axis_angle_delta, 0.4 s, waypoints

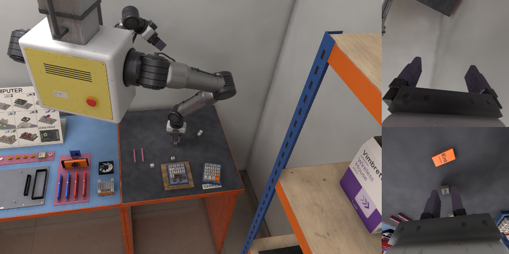R 331 -255 37, 0 0 -100, 13 -99 0, 25. L 456 -118 517, 42 -53 -74, 78 62 -1, 94. Base. Camera -838 -524 1298, 71 12 -70, 23 -97 7

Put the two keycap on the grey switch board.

right position: -0.1 0.1 -1.8; rotation: -0.43 0.07 -0.90 0.1; gripper: 1.2
left position: 0.0 0.0 0.0
base: 0.0 0.0 0.0
